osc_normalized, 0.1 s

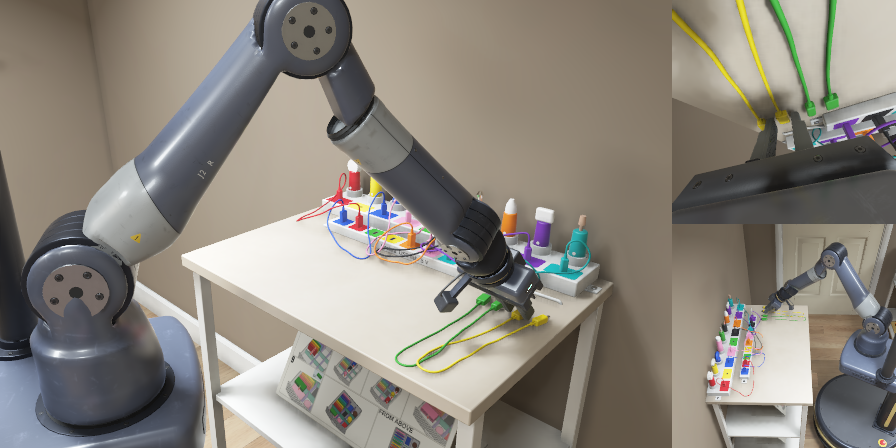R 672 10 20, 61 22 -76, -35 94 -1, 23. Base. Camera 151 -653 481, 29 88 -37, 95 -31 0

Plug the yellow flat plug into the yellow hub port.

[0.000, 0.000, 0.000, 0.000, 0.000, 0.000, 0.59, 0.000, 0.000, 0.000]
